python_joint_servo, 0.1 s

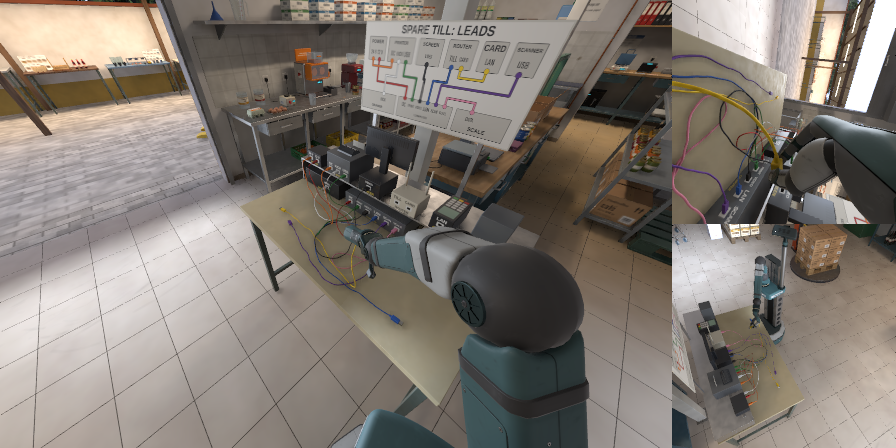R joints -45 29 109 -21 -65, 543 446 200, 80 3 -59, -2 100 3, 0, tips 15 34 124, 16 58 126, 6 39 70. Torso joints 657. Base. Head 32 42. Camera 11 218 766, 63 40 -67, 54 -84 0
arm.servo_j([-0.781, 0.501, 1.904, -0.362, -1.126])
arm.gripper.move(0.000)
arm.move_thumb(0.015, 0.034, 0.124)
arm.move_index(0.016, 0.058, 0.126)
arm.move_middle(0.006, 0.039, 0.070)
torso.move(0.657)
base.move(0.000, 0.000, 0.000)
head.move(0.565, 0.734)

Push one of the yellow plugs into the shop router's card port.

arm.servo_j([-0.860, 0.453, 1.974, -0.370, -1.107])
arm.move_thumb(0.019, 0.059, 0.114)
arm.move_index(0.020, 0.035, 0.115)
